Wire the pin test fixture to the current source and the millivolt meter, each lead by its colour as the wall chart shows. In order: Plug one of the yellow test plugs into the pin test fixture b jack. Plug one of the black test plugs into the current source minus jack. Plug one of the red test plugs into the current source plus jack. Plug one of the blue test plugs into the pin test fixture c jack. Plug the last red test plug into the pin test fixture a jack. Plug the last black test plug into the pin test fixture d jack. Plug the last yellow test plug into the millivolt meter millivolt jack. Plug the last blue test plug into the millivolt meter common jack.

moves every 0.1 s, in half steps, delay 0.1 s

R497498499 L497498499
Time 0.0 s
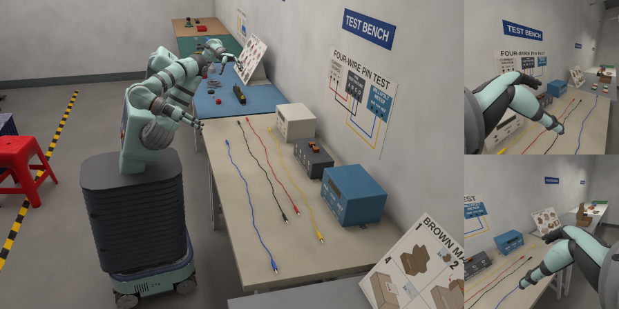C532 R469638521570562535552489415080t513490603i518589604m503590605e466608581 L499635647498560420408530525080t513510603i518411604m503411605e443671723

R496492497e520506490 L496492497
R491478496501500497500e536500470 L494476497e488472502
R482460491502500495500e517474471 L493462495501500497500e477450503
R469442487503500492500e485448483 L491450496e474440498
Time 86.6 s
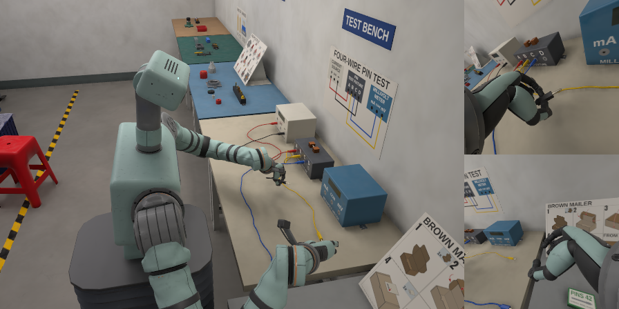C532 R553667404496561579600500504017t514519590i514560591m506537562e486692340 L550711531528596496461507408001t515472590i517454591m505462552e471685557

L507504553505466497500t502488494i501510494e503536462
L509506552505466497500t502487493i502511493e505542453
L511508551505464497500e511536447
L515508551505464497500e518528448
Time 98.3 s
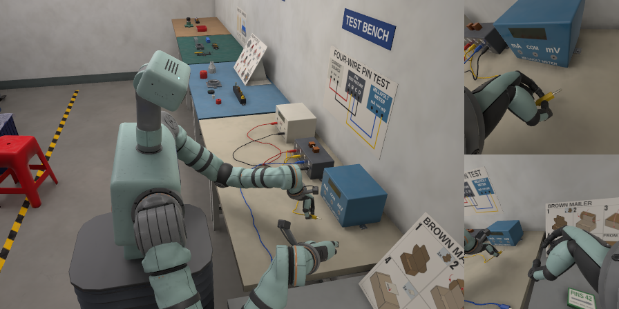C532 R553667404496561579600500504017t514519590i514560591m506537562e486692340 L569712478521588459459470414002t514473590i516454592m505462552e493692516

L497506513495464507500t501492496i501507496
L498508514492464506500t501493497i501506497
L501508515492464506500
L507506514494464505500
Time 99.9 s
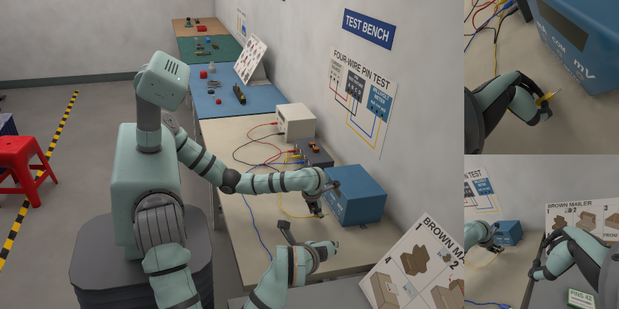C532 R553667404496561579600500504017t514519590i514560591m506537562e486692340 L579718486534587466519458412002t515473590i516454592m505462552e498687500

L522494507499490503500
L524496508499488503500
L522496507500488500500i501506497
L511496503500492500500
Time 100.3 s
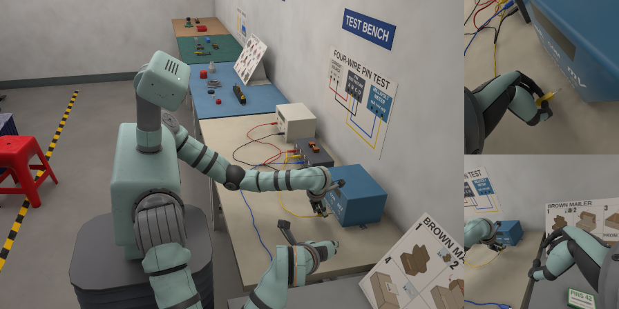C532 R553667404496561579600500504017t514519590i514560591m506537562e486692340 L583718487535588467525457413002t515473590i516454592m505462552e502682500

L501496502
L499494503
hold
hold
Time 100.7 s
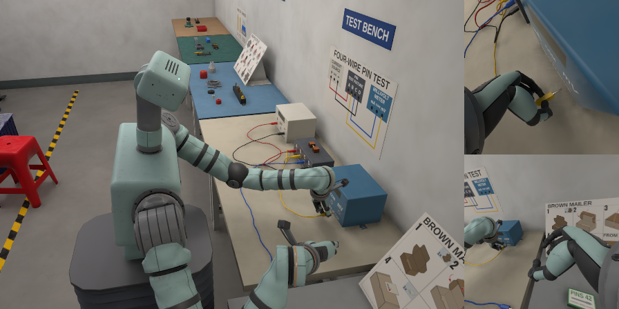C532 R553667404496561579600500504017t514519590i514560591m506537562e486692340 L585718487536588468529458414002t515473590i516454592m505462552e504679498

hold
L504496503499504498500
L510496502501510497500
L508496503
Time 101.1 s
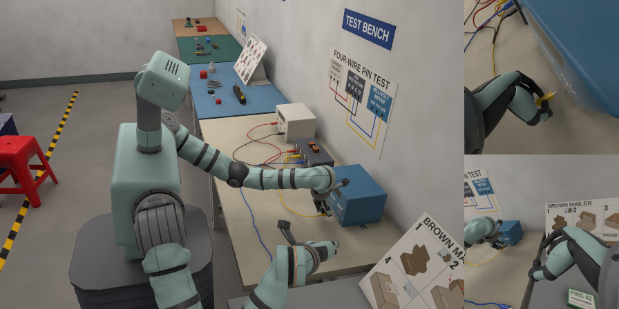C532 R553667404496561579600500504017t514519590i514560591m506537562e486692340 L586718487536588468526457413002t515473590i516454592m505462552e504679499

L506496503500504500500
L508496503e513478511
L511496503e515476512
Le510484506
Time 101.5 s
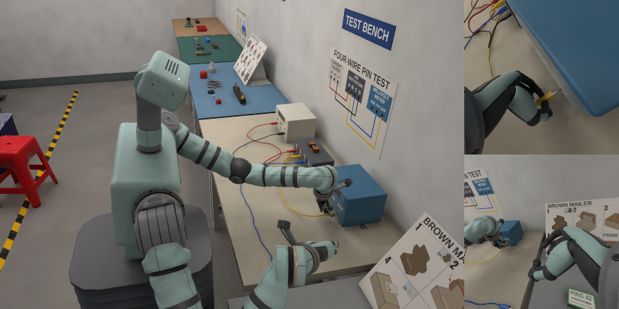C532 R553667404496561579600500504017t514519590i514560591m506537562e486692340 L589718488535588467524458412002t515473590i516454592m505462552e507676500

hold
hold
hold
L508498503t501490495i501509495m500500501
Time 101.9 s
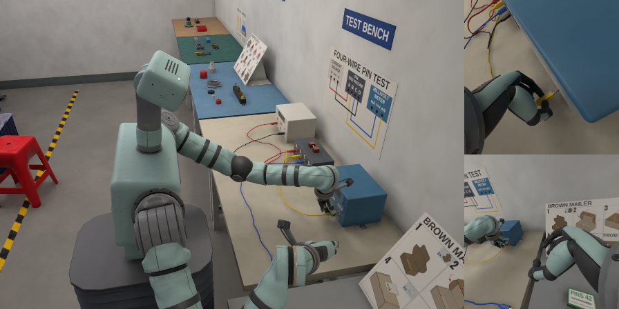C532 R553667404496561579600500504017t514519590i514560591m506537562e486692340 L589718488535588467523458412002t515473590i516454592m505462552e508674501

L518498504t502488494i502510494
L521496505t502487494i502511493
L518494504t503485492i503514491
L517494502t504484491i504516489
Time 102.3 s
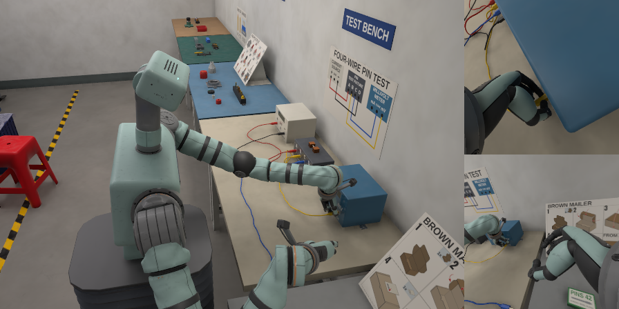C532 R552667404497561579600500504017t514519590i514560591m506537562e486692340 L593718488535588467524458413001t513472589i516454592m505462553e510669500

L515496503t505483490i504518487
L512494501t505481489i505520485
L509492500t505480488i505522482
L507492501
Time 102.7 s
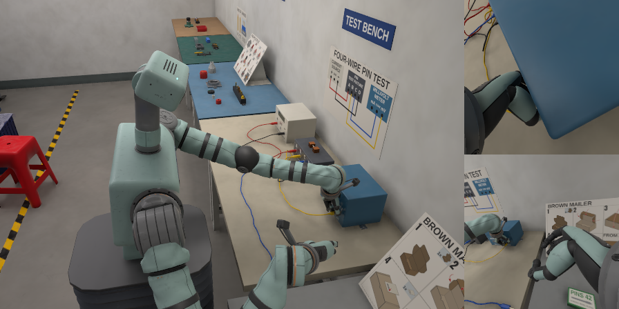C532 R552667404497561579600500504017t514519590i514560591m506537562e486692340 L595718488535588467524458413000t512470588i515453592m505462553e513663498

hold
hold
hold
L498496501t506484492i504520485m500500499
L493498504t506488495i504516489
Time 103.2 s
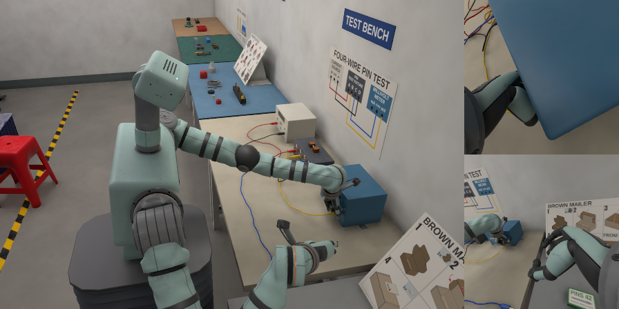C532 R553667404497561579600500504017t514519590i514560591m506537562e486692340 L595718488535588467524458413000t510469588i515453592m505462553e513661497

L488498504t505492497i503513492
L488500504t504496499i502509495
Lt502497499i501507496
Lt502497500i501505497
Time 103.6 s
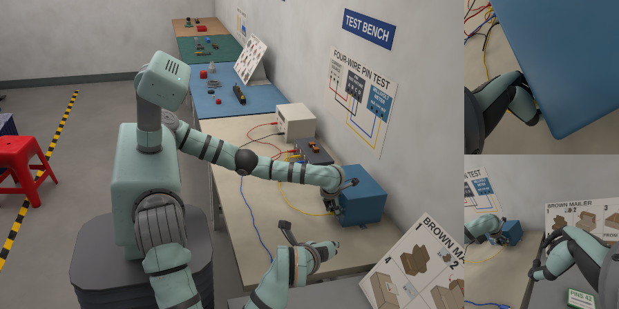C532 R553667404496561579600500504017t514519590i514560591m506537562e486692340 L594718489535588467523458413001t513471589i516454592m505462552e511667500

Lt501497500i499504498
Lt501498500i501503498m500500501
Li500502499
L494498501t500499500i500501500
L491496500t500500499i500499500m500500499
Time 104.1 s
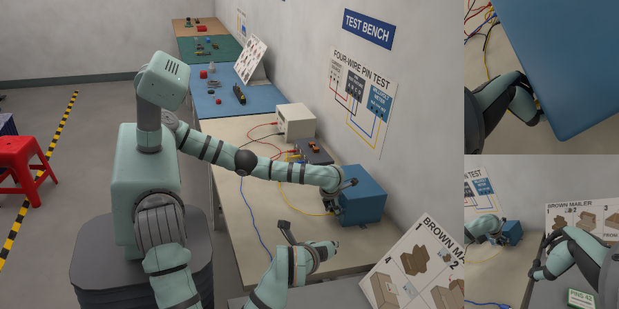C532 R553667404496561579600500504017t514519590i514560591m506537562e486692340 L594718489535588467523458412002t513473590i516454592m505462553e511667500

L486486503499506498500t500501500m500500499
L479474502501512497500t499502500i500498499
L467468497504520495500t500503500i500498499
L457472486508530494500t499506501i499493499m500500502
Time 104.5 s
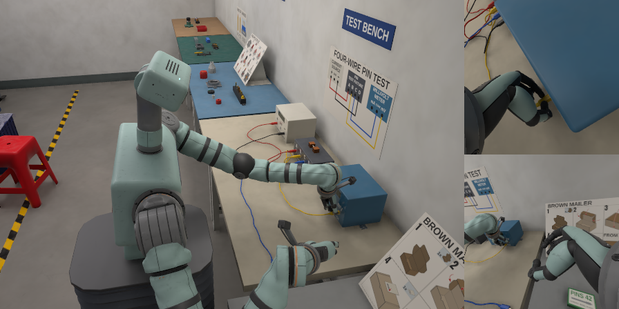C532 R553667404496561579600500505017t514519590i514560591m506537562e486692340 L592716489534587466519458411004t514474590i516452593m505462552e509673502

L452478477508534494500t500509501i499488499m500501505
L450482472508534494500t500506501i498490500m500502506
L448486469508534494500t501502500i499494500m500501506e465542507
L449490466509536495500t501499500m500500505e466536509
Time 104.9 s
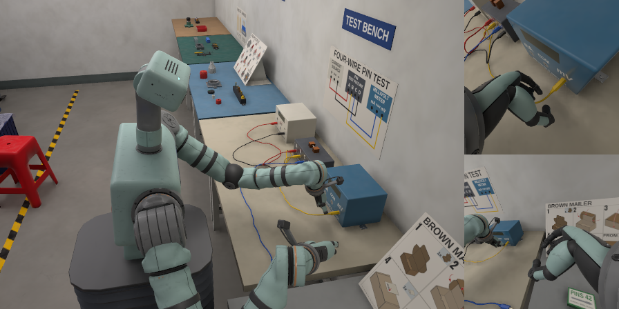C532 R553667404496561579600500504017t514519590i514560591m506537562e486692340 L582711484530588463495463407017t513482591i514442592m505463556e500686504

L447494462507536496500m500500504e467534506
L446496461506536495500e467532506
L445496459506536495500e468528508
L446498456506534495500m500500501e471524508
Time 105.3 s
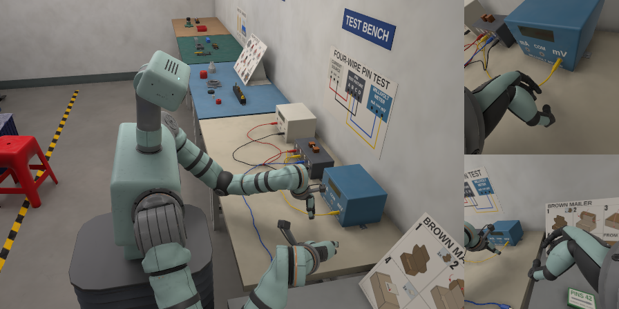C532 R553667404496561579600500505017t514519590i514560591m506537562e486692340 L570710476524589461468469410017t514481590i514440592m505464562e492694505

L446502456508534494500e474522511
L447504458508536494500
L447504458507536496500
L448504457507534496500
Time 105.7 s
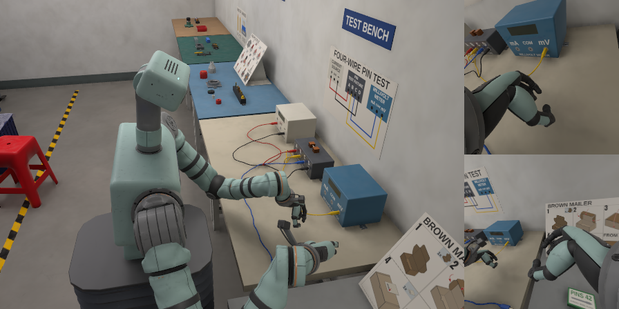C532 R553667404496561579600500504017t514519590i514560591m506537562e486692340 L558710466519590461444477420016t514481591i514440592m505464562e485699508

L449506459506534495500e488508520
L449508459506536495500e491504527
L452510460506536495500e494500523
L455510460506534495500e498498522
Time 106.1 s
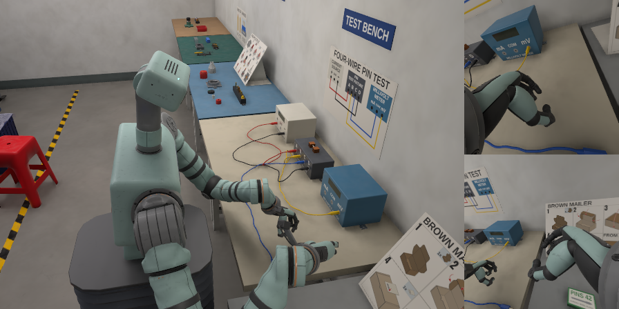C532 R553667404496561579600500504017t514519590i514560591m506537562e486692340 L546712457512592463424485437016t514481591i514440592m505464562e482702512

L457512464508534494500
L460512467508536494500
L466514470506536495500
L471518474506534495500
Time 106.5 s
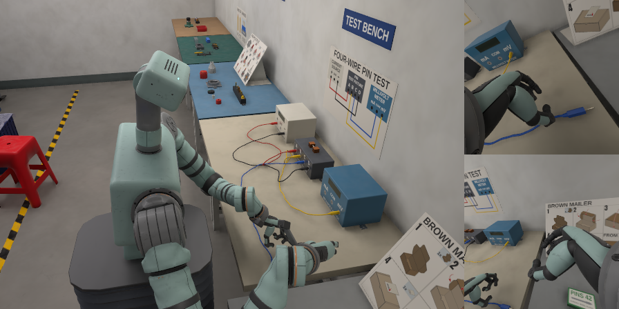C532 R553667404496561579600500504017t514519590i514560591m506537562e486692340 L537716448507594466409492459016t514481591i514440592m505464562e481701516

L480518483504526495500
L489514492504518498500
L494508497502512499500
L496502500
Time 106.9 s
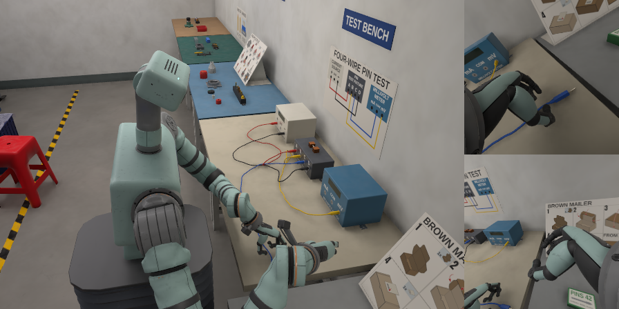C532 R553667404496561579600500504017t514519590i514560591m506537562e486692340 L532720444504595469402497478016t514481591i514440592m505464562e483699521

hold
hold
L503504487500502500500t500497500i500503500e512494494
L506514472t501495500i501505500e518492482
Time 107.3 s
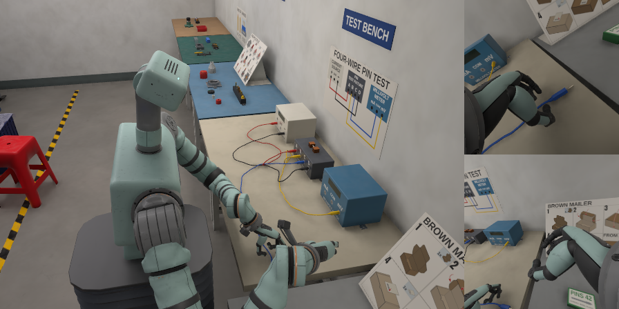C532 R553667404496561579600500504017t514519590i514560591m506537562e486692340 L532721444503595469402497481016t514481591i514440592m505464562e483699521

L508518471500502500500i501505500
L506518477t500497500i500505500
L502514486500502500500t500498500i500505500
L500510496i501505500
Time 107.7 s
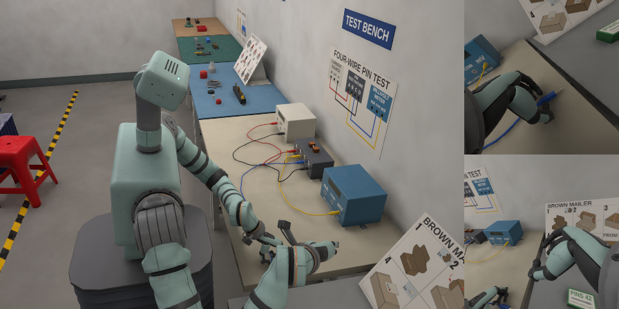C532 R553667404496561579600500504017t514519590i514560591m506537562e486692340 L534725438503595469402497482009t515477591i515445592m505464562e486698517

Lt500498500i501505500
Lt500497500i501505500
Lt500497500i500505500
Lt500499500i500501500
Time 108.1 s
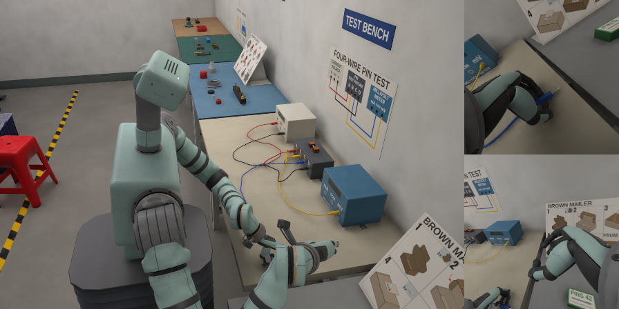C532 R553667404496561579600500504017t514519590i514560591m506537562e486692340 L534726437503595469402497483004t515474591i516450592m505464562e486698517

Lt500497498i500504498m500500499
Lt501492496i502508495m500500497
L496496502t501487493i502512492
L498480505t501488494i502511494m500500497
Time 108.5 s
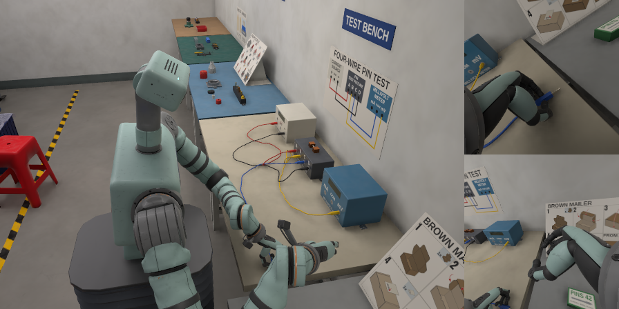C532 R553667404496561579600500504017t514519590i514560591m506537562e486692340 L534726437502595469402497483002t515473590i516453591m505464561e486698517

L500460509498498501500t501491496i500508497m500500497
L504454516496486502500t502495499i499504499
L507458526493474504500m500500497e491508487
L509464534492468506500t502493497i501506497e486512487
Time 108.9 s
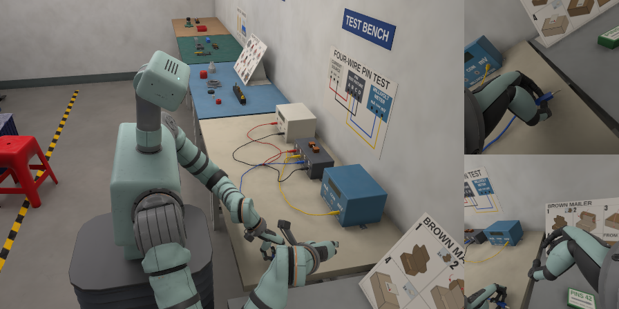C532 R553667404496561579600500504017t514519590i514560591m506537562e486692340 L535720439503595468402496478001t514472590i516454591m505464558e485699516

L511470539494466505500t501491495i501507496m500500497e482514482
L513476543494464505500t501490495i501508496e481516481
L515482546492464506500t502489494i502509495m500500498
L518486547492464506500t502488494i502511494m500499498
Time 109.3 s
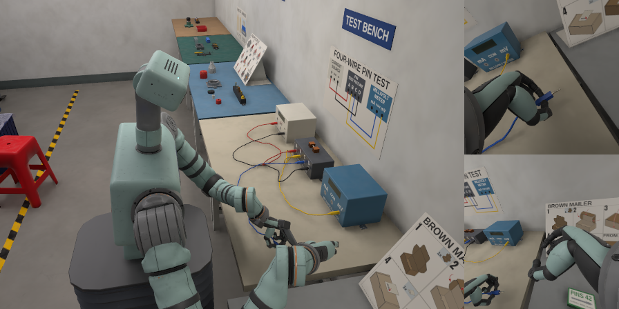C532 R553667404496561579600500504017t514519590i514560591m506537562e486692340 L538713447507593464412489455001t514472590i516454591m506464555e482702513

L519490549494464505500t502487493
L520492551495464507500t502486493i502512494
L520494551493464508500e490506480
L520496552492464506500e494504485
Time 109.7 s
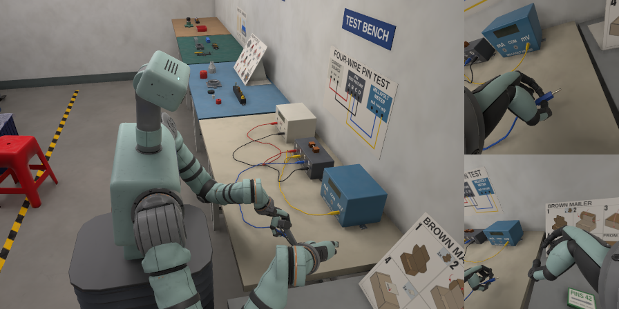C532 R553667404496561579600500504017t514519590i514560591m506537562e486692340 L543711458512591461428481433001t514472590i517454591m506463553e477705508

L522498552494464505500t502488494i501510494e496502484
L523502553494464505500t503487494i502511493e501500484
L523502553494464505500t503486493i502512492e505496488
L525502552494464505500e512494496
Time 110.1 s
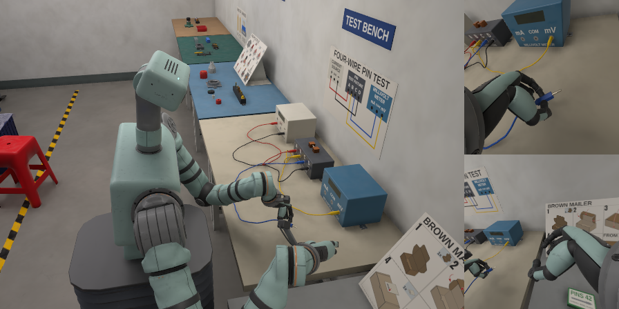C532 R553667404496561579600500504017t514519590i514560591m506537562e486692340 L548711469518590459450473418001t514472590i516454591m506463553e476705504

L528502553494464505500i503512493e520490503
L530506554492464506500e522488502
L531506551492464506500e523484506
L531506551494464505500e526482507
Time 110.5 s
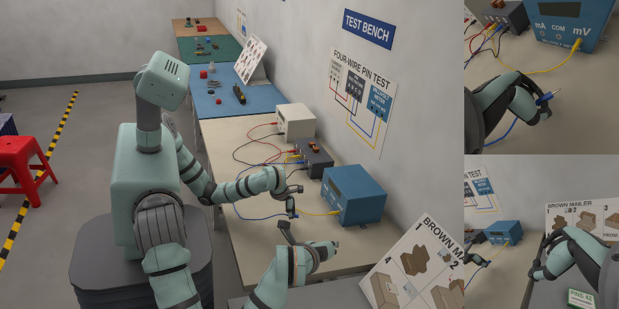C532 R553667404496561579600500504017t514519590i514560591m506537562e486692340 L555713481525588460476466409001t514472590i516454591m506463553e480703504

L533506551494464505500e530480505
L536508549492464506500
L542510546494466505500
L544510541495474503500
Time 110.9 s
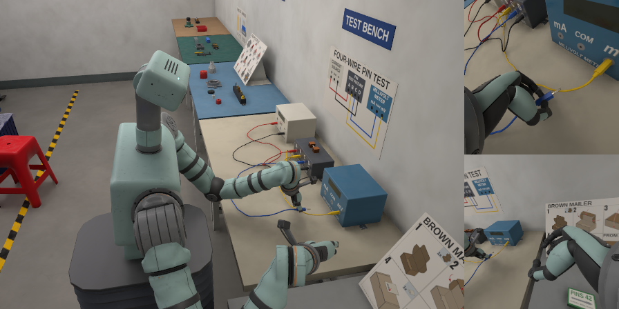C532 R553667404497561579600500504017t514519590i514560591m506537562e486692340 L564715492530588463504460409001t514472590i516454591m506463553e486699505

L543508534496480502500
L536504526
L527502518
L515500508
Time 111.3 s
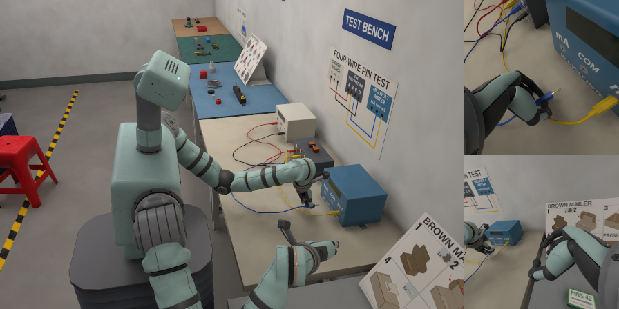C532 R553667404496561579600500504017t514519590i514560591m506537562e486692340 L574718499533588465519458411001t514472590i516454591m506463553e494692508

L504498503t502488494i502510494
Lt502492497i501506497
L498496501t502493498i501505498
Lt502493497
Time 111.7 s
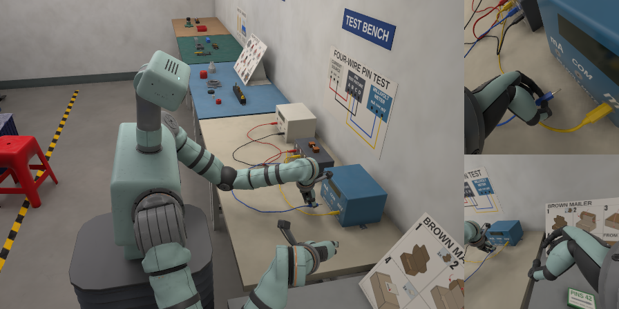C532 R553667404496561579600500504017t514519590i514560591m506537562e486692340 L576718500534587465519458411001t514472590i516454591m506463553e495691509

hold
hold
L514496506498494501500
L532494510498490501500
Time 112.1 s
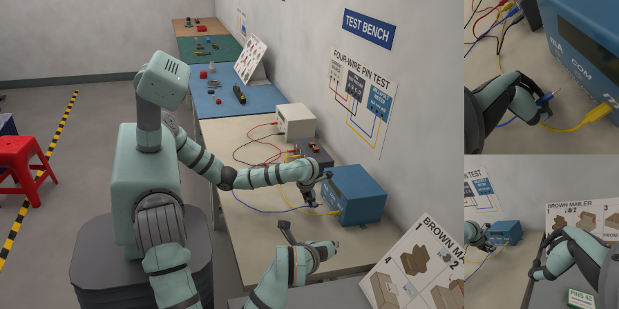C532 R553667404496561579600500504017t514519590i514560591m506537562e486692340 L576718500534587465518458411002t515473591i516454592m506463553e495691509

L538494512500492500500t501492496i501506496
L532494510500494500500t501490496i501508496
L522494509500498500500t502489495i502509495
L514496506t502488494i502510495
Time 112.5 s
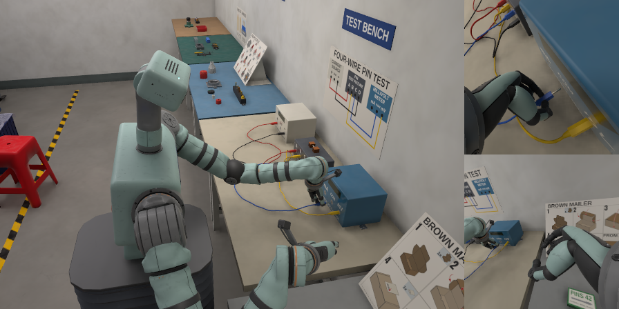C532 R553667404496561579600500504017t514519590i514560591m506537562e486692340 L584718502535588467524457413001t515473591i516454591m506463553e502683509

L506496503t502492496i501506496
Lt501493497i499506497
Lt502492496i501507496
L498498501t502493497i501506497
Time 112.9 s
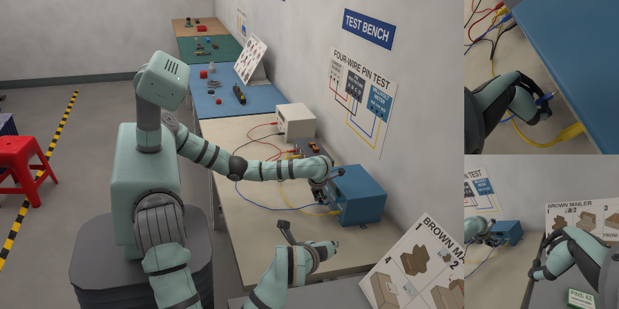C532 R553667404497561579600500504017t514519590i514560591m506537562e486692340 L587718503535588467524457413001t514472591i516454591m506463553e504680510

Lt502492496i501507496
L508496503t503488494i502511494
L516496505t503483490i503514490
L521496505t504481489i504516489
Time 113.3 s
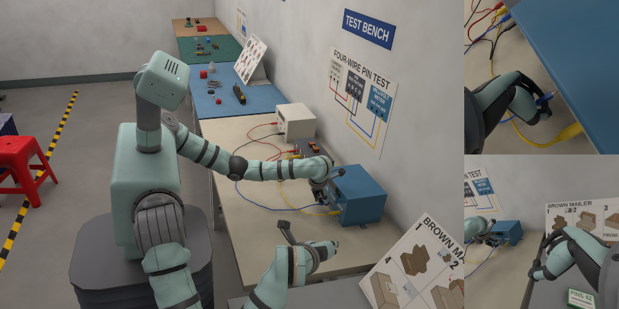C532 R553667404496561579600500504017t514519590i514560591m506537562e486692340 L587718503535588467524457413001t514472590i516454591m506463553e505679510

L520496503t504479487i504518487
L518494504t506478486i505520485
L517494502i505521484
L517494502t506479487i505521483
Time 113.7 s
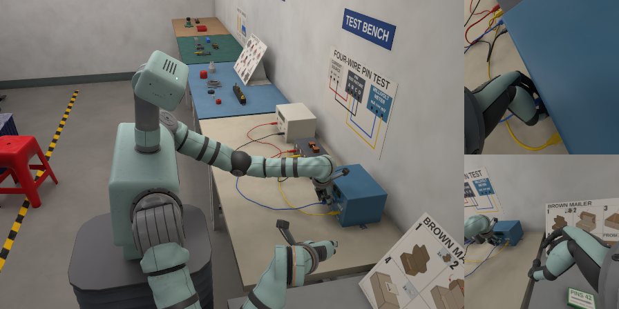C532 R552667404497561579600500504017t514519590i514560591m506537562e486692340 L591718503535588467524457413000t511470589i516453592m506463553e508674509

L514494502
L507494501
hold
hold
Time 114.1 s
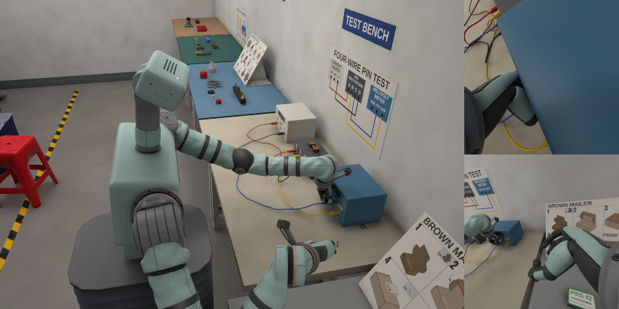C532 R553667404497561579600500504017t514519590i514560591m506537562e486692340 L592718503535588467524457413000t510469588i515453592m506463553e509671508

hold
L501496502t507483490i505519486
L495498503t506487493i503516489m500499499
L493500504t505491496i502512493
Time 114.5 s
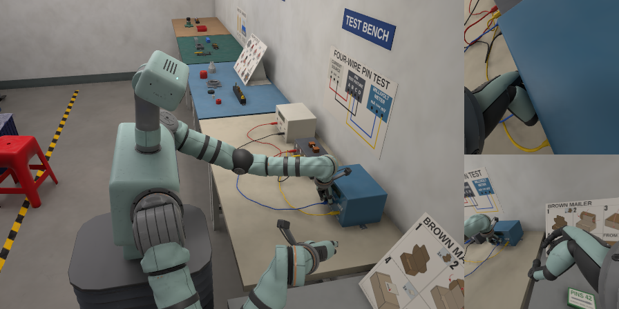C532 R553667404497561579600500504017t514519590i514560591m506537562e486692340 L592718503535588467524457413000t511470589i515453592m506463553e509672508

L493500504t504494498i502508495
Lt503496499i500506497
L495498503t502496499i499505497
Lt502497499i499504498m500501501
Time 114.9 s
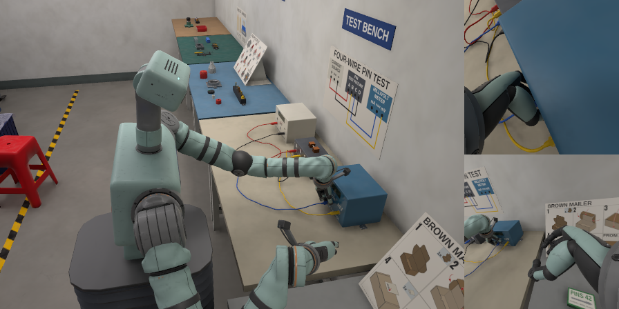C532 R553667404496561579600500504017t514519590i514560591m506537562e486692340 L591718503535588467524457413001t513472590i516454592m506462552e508674509

Li501503498m500501502
Lt501498500i500502499
Lt500499500i500501500m500499500
L494496501t499500500i500499500m500499498e500498509
L486480507t500501500
